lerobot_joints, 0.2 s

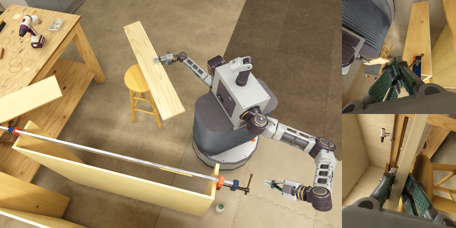R joints -14 0 68 115 -89 54 -155, 365 -679 676, 98 -18 3, 4 3 -100, 24. L joints 92 134 -61 105 148 -107 -34, 198 571 961, 39 -64 -67, 55 74 -39, 0. Torso joints 34. Camera 688 647 2119, -14 -48 -87, -92 38 -5
{"right_j1.pos": -13.7, "right_j2.pos": 0.4, "right_j3.pos": 68.2, "right_j4.pos": 115.2, "right_j5.pos": -88.8, "right_j6.pos": 54.2, "right_j7.pos": -154.9, "right_grip.pos": 21, "left_j1.pos": 92.2, "left_j2.pos": 134.0, "left_j3.pos": -61.5, "left_j4.pos": 104.8, "left_j5.pos": 147.8, "left_j6.pos": -106.6, "left_j7.pos": -33.6, "left_grip.pos": 0, "t1.pos": 34.4}

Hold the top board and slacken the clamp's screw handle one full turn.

{"right_j1.pos": -14.0, "right_j2.pos": -3.5, "right_j3.pos": 69.0, "right_j4.pos": 117.4, "right_j5.pos": -85.6, "right_j6.pos": 54.7, "right_j7.pos": -158.9, "right_grip.pos": 0, "left_j1.pos": 92.2, "left_j2.pos": 134.0, "left_j3.pos": -61.6, "left_j4.pos": 104.7, "left_j5.pos": 147.8, "left_j6.pos": -106.6, "left_j7.pos": -33.8, "left_grip.pos": 0, "t1.pos": 34.7}
